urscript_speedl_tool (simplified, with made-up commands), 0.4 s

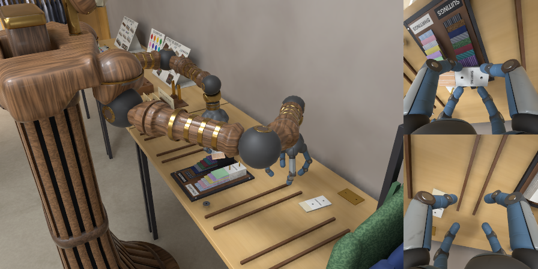R 298 822 1131, -1 100 0, -1 0 100, 92, tips 0 -56 179, 56 0 179, 0 56 179, -56 0 179. L 31 817 1333, 5 99 -11, -77 11 63, 67, tips 0 43 178, 44 4 178, -3 -43 178, -42 -4 178. Base. Camera 928, -2 49 87, 100 4 0

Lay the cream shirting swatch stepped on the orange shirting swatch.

right: speedl(in_tool([-0.140, -0.092, 0.057, 0.00, 0.00, -1.37]), a=5)
right: rq_move(134)
right: set_thumb([0.000, 0.000, 0.000])
right: set_index([0.000, 0.000, 0.000])
right: set_middle([0.000, 0.000, 0.000])
right: set_ring([0.000, 0.000, 0.000])
left: speedl(in_tool([0.013, -0.131, 0.015, -0.15, -0.02, 1.41]), a=5)
left: rq_move(187)
left: set_thumb([0.000, 0.000, 0.000])
left: set_index([0.000, 0.000, 0.000])
left: set_middle([0.000, 0.000, 0.000])
left: set_ring([0.000, 0.000, 0.000])
set_base([0.000, 0.000, 0.000])
